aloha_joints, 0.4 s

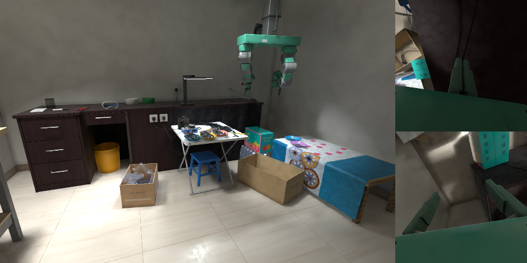R joints 21 -49 69 89 126 140 105, 314 -359 892, 0 0 -100, 0 100 0, 104. L joints -34 42 13 38 32 -134 -29, 520 -34 863, -3 38 -92, 93 -32 -16, 2. Torso joints 312. Base. Camera -1863 1165 1116, 93 -22 -28, -23 -97 0
[-0.602, 0.730, 0.223, 0.655, 0.554, -2.342, -0.512, 0.01, 0.374, -0.857, 1.205, 1.549, 2.205, 2.436, 1.831, 1.00, 0.312, 0.000, 0.000, 0.000]

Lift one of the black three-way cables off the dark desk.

[-0.648, 0.682, 0.321, 0.630, 0.633, -2.535, -0.359, 0.00, 0.375, -0.858, 1.205, 1.550, 2.206, 2.436, 1.831, 1.00, 0.312, 0.000, 0.000, 0.000]
